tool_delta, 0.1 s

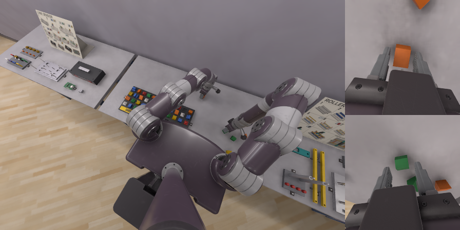R 406 827 209, 0 100 1, 90 -1 43, 48. L 261 859 512, 0 100 0, 67 0 75, 48. Base. Camera 888, 0 93 36, 100 0 0

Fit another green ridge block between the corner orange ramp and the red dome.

R500500500 L500500503500501500471 B500500500
